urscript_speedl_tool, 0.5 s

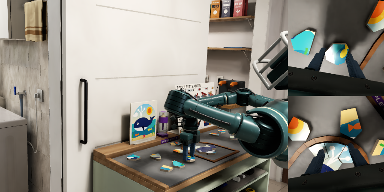R 253 480 1520, 0 100 1, -14 -1 99, 60. L 231 484 1315, -1 100 0, 64 1 76, 52. Base. Camera 520, 1 15 99, 100 -4 0

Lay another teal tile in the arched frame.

speedl(in_tool([-0.124, 0.111, -0.043, -0.01, 0.00, -0.47]), a=5) # right
rq_move(117) # right
speedl(in_tool([-0.017, 0.122, -0.050, -0.01, 0.00, 0.74]), a=5) # left
rq_move(144) # left
set_base([0.000, 0.000, 0.000])
